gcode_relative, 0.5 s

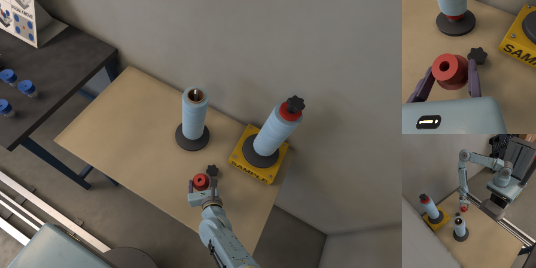R 558 -128 822, 77 50 -39, 61 -77 22, 62. Camera 304 -171 1648, 43 18 -88, 50 -86 7

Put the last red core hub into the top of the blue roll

G91 G1 X39.5 Y18.4 Z84.1 A-29.9 B-30.4 C10.6 S58.3
